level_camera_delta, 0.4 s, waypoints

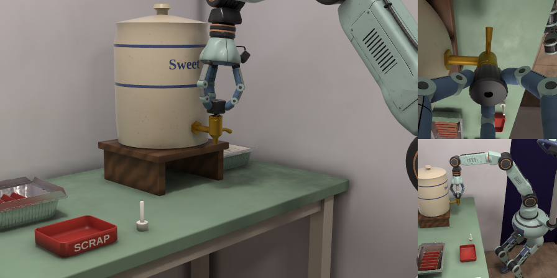R 17 165 1307, -9 99 -8, 32 -5 -95, 35, tips 0 -25 146, 24 13 146, -22 13 146. Base. Camera 1202, 0 19 98, 100 0 0

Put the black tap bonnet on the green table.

R503470483500501500485t500516493i481490491m521488489 B500500500
